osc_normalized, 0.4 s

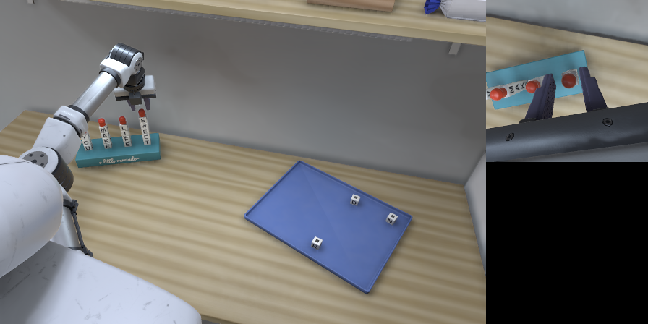R 896 349 183, 35 21 -91, 51 -86 0, 32. Base. Camera 91 -289 867, 69 26 -68, 36 -93 2

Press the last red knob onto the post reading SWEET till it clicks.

[-0.168, -0.305, 0.161, 0.000, 0.000, 0.000, 0.42, 0.000, 0.000, 0.000]
